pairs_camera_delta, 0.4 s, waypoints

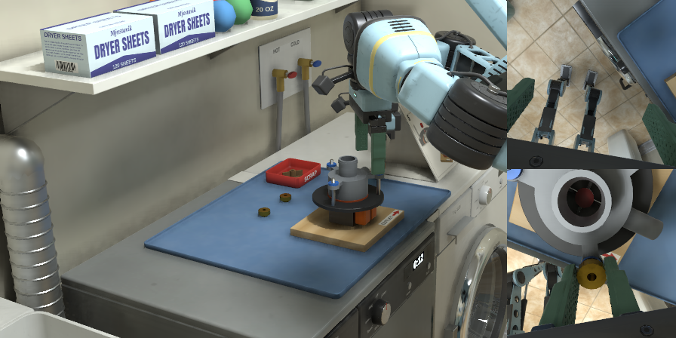R 267 -11 1814, 4 93 35, -6 -35 93, 27. L 196 -24 1427, 5 94 35, -10 -35 93, 110. Base. Camera 794, -5 -94 -35

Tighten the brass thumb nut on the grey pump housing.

R: rotation rx=+2.4 ry=+49.7 rz=+18.7 grip=-27 | L: position x=+0 y=+0 z=+0 | base forward=+0 left=+0 turn_left=+0.0
